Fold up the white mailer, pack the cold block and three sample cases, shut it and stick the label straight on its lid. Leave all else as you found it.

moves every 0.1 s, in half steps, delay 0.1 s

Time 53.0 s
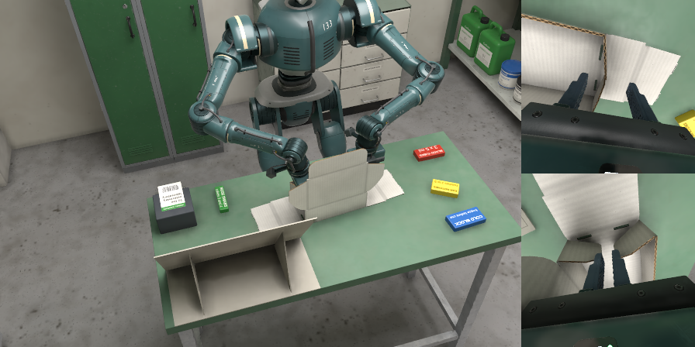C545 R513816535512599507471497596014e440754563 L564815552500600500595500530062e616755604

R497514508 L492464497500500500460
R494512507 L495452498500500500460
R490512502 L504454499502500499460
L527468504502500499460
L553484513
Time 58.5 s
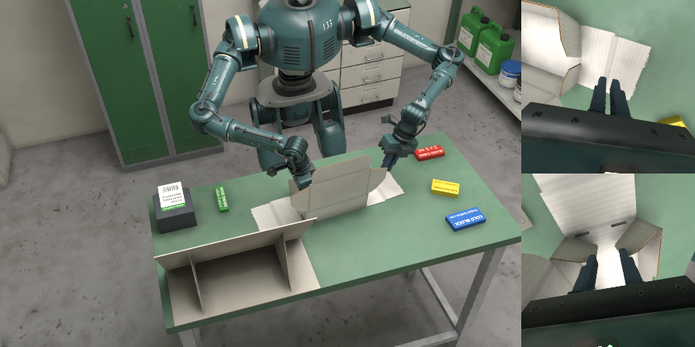C545 R514815536512599508470496595036e440753563 L580809557476597492592525529017e635755622

L467482487511500468540
L467488487509500468540
L465496488509500473500
L465508488505500485500
L463518487502500495509
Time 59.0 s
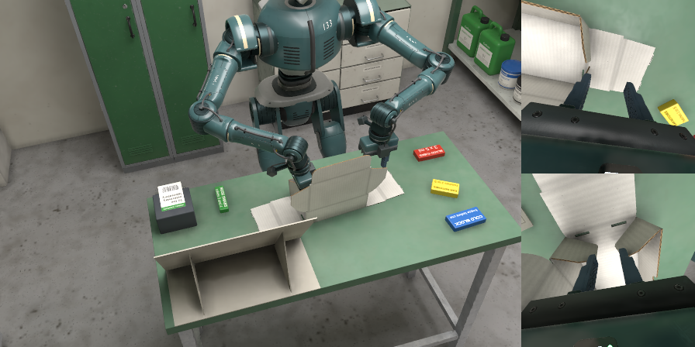C545 R514815536512599508470496595036e440753563 L572806554499600500595501530058e625751609

L465526488
L468532489
L477534492
R491522499501502504479 L487530494
R492530501 L495520498
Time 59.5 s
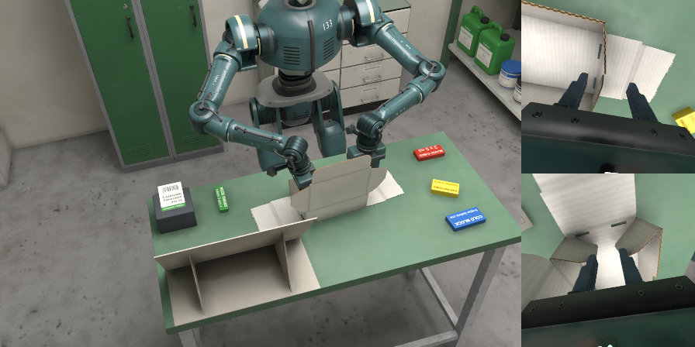C545 R514815536512599508470495595036e440753563 L564814552500600500595500530062e617754604

R492538501
R492534501
hold
hold
hold
R493526509504498505500
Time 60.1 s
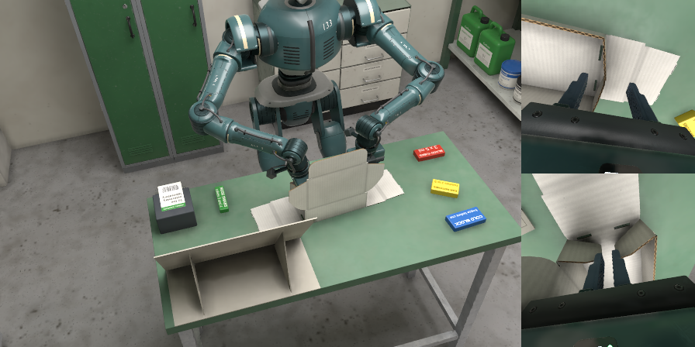C545 R514817535512599507471497596014e440754563 L564815552500600500595500530062e616755604

hold
hold
R495524509504500505522 L496482495500500500468e500482494
R495520509 L491464495500500500460
R495516509 L494454496500500500460
R488516503 L504454500502500499460
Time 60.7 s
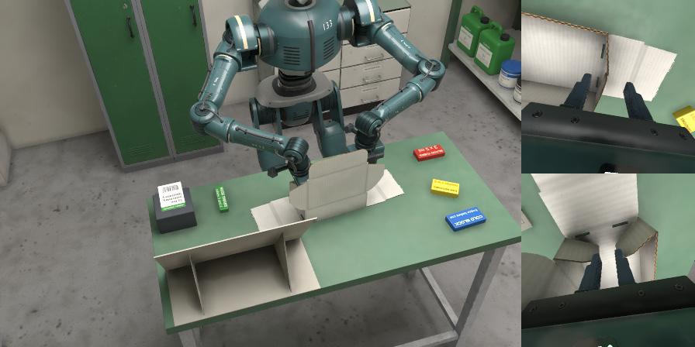C545 R515816536512599508471496596027e440754563 L563810551500600500595500530048e616753603

R487516499 L528468506502500499460
R487516499 L552484512500500500465
L577496521
R494512500 L590500526
L597502528
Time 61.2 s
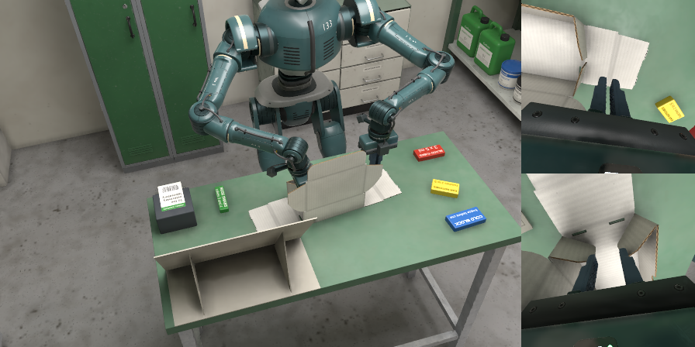C545 R514816536511599508471495595036e440754563 L576804555500600500595500530003e624749608

L599502527e557488563
L595506527
L586512526
R494514500501500502500 L566532521
L548548513
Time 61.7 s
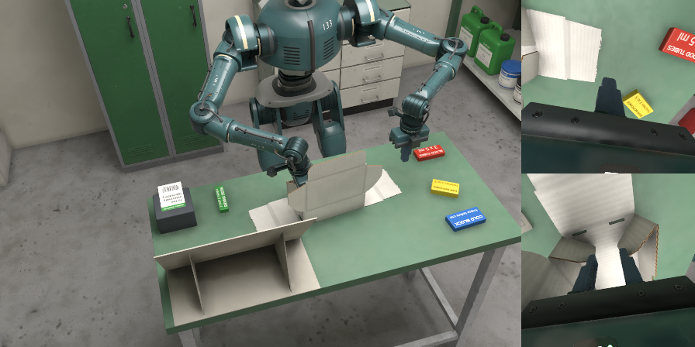C545 R514816536511599509471495595036e440753563 L600806563500600500595500530000e639748625

L532550509
L519540505
L509524501
hold
hold
